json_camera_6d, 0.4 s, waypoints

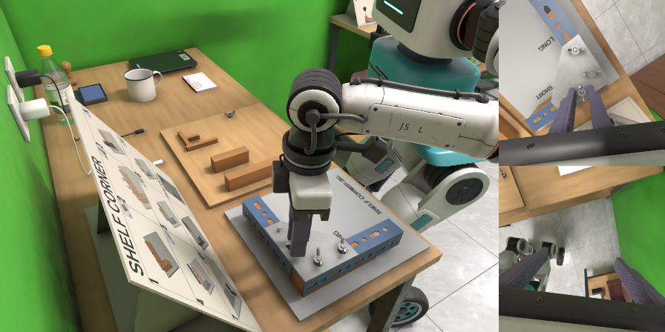R 90 -573 1115, 0 78 63, -11 -62 78, 128. L 77 124 587, 0 78 63, 2 63 -78, 23. Base. Camera 548, 0 -78 -63
{"right": {"position": [0.090, -0.573, 1.115], "rotation": [-0.994, 0.068, -0.082, -0.107, -0.623, 0.775], "gripper": 0.128}, "left": {"position": [0.077, 0.124, 0.587], "rotation": [1.000, -0.015, 0.020, 0.025, 0.626, -0.779], "gripper": 0.023}, "base": [0.000, 0.000, 0.000]}

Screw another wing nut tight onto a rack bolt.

{"right": {"position": [0.090, -0.573, 1.115], "rotation": [-0.994, 0.068, -0.082, -0.107, -0.623, 0.775], "gripper": 0.128}, "left": {"position": [0.077, 0.113, 0.579], "rotation": [0.841, -0.339, 0.421, 0.540, 0.526, -0.657], "gripper": 0.023}, "base": [0.000, 0.000, 0.000]}
